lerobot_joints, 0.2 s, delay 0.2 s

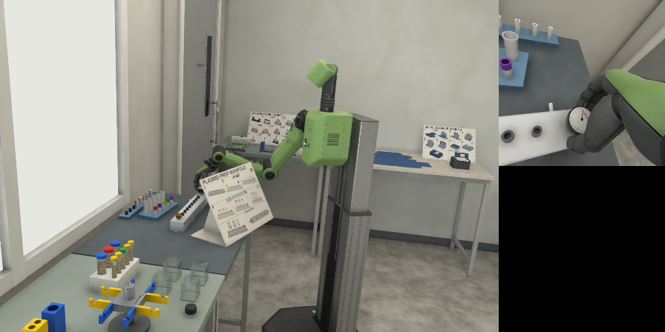R joints 21 22 93 -92 57, 556 -354 83, 4 16 -99, 52 -85 -12, 48, tips 15 15 124, 24 78 125, 6 79 126, -10 40 65. Torso joints 786. Base. Camera 856 1863 803, -23 -94 -25, -97 23 6
{"j1.pos": 21.2, "j2.pos": 22.3, "j3.pos": 92.8, "j4.pos": -92.3, "j5.pos": 56.9, "grip.pos": 51, "thumb_x.pos": 15.5, "thumb_y.pos": 15.0, "thumb_z.pos": 124.5, "index_x.pos": 23.7, "index_y.pos": 78.2, "index_z.pos": 125.5, "middle_x.pos": 6.1, "middle_y.pos": 78.8, "middle_z.pos": 125.5, "ring_x.pos": -10.2, "ring_y.pos": 40.3, "ring_z.pos": 65.4, "t1.pos": 786.0, "forward.pos": 0.0, "left.pos": 0.0, "turn_left.pos": 0.0}

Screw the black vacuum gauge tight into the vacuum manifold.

{"j1.pos": 22.9, "j2.pos": 21.6, "j3.pos": 91.1, "j4.pos": -92.3, "j5.pos": 42.8, "grip.pos": 50, "thumb_x.pos": 15.3, "thumb_y.pos": 14.8, "thumb_z.pos": 124.5, "index_x.pos": 23.7, "index_y.pos": 77.5, "index_z.pos": 125.5, "middle_x.pos": 6.0, "middle_y.pos": 78.7, "middle_z.pos": 125.6, "ring_x.pos": -10.2, "ring_y.pos": 40.3, "ring_z.pos": 65.5, "t1.pos": 786.0, "forward.pos": -0.1, "left.pos": 0.0, "turn_left.pos": 0.0}
